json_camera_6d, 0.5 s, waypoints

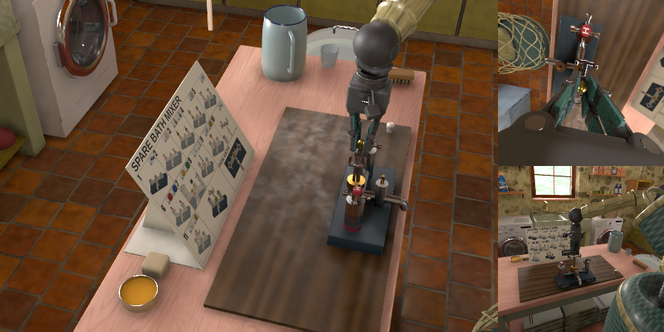R 242 -56 1360, 0 75 66, -94 -23 26, 14. Base. Camera 1925, 0 -76 -65
{"arm": {"position": [0.242, -0.056, 1.360], "rotation": [-0.349, 0.617, -0.706, -0.937, -0.229, 0.263], "gripper": 0.014}, "base": [0.000, 0.000, 0.000]}

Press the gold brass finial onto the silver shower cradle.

{"arm": {"position": [0.241, -0.053, 1.364], "rotation": [-0.349, 0.616, -0.706, -0.937, -0.229, 0.263], "gripper": 0.000}, "base": [0.000, 0.000, 0.001]}
